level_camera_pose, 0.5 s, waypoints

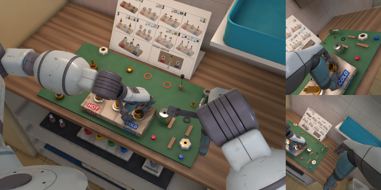R 169 678 403, 0 100 0, 39 0 92, 119, tips 21 -14 152, 30 130 154, 6 130 155. L -34 1000 650, -7 100 -6, -81 -9 -58, 26, tips 25 -25 134, 25 -89 135, 9 -55 79. Base. Camera 1043, -1 80 60, 100 1 0
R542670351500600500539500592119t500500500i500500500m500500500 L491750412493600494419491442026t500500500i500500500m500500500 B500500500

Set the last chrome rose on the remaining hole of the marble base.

L492750413493600494419491442028t500501500i500499500
